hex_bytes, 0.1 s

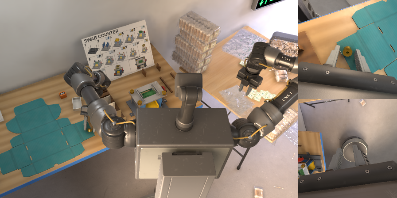R 544 1245 1110, 0 100 0, 73 0 -68, 29. L -238 1536 1054, -10 76 -64, -99 1 16, 40. Base. Camera 1557, 4 77 64, 100 -5 0

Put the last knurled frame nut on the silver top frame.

800800800800800800BD0800800800800800800FF4800800800
